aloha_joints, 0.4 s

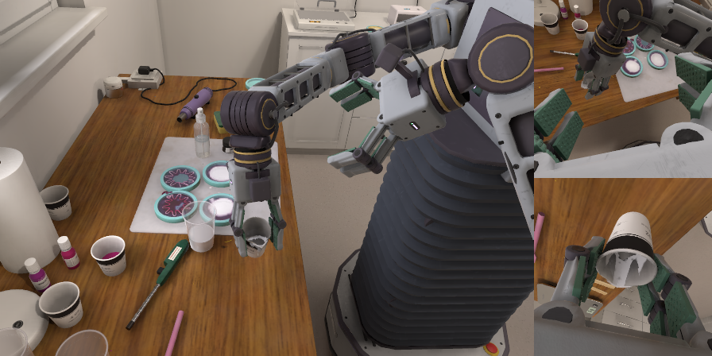R joints 74 -12 -71 49 -102 81 -47, 594 247 125, -9 34 -94, -97 -23 1, 53. L joints 22 50 3 143 -114 92 51, 479 226 343, 65 -37 -66, -12 -92 38, 112. Torso joints 281. Camera 626 701 635, -7 -78 -63, -100 4 6
[0.384, 0.876, 0.058, 2.498, -1.990, 1.604, 0.887, 1.00, 1.286, -0.212, -1.240, 0.850, -1.773, 1.416, -0.821, 0.47, 0.281]

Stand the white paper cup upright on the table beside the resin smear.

[0.385, 0.876, 0.058, 2.497, -1.989, 1.604, 0.887, 1.00, 1.173, -0.249, -1.199, 0.827, -1.821, 1.208, -0.735, 0.46, 0.281]
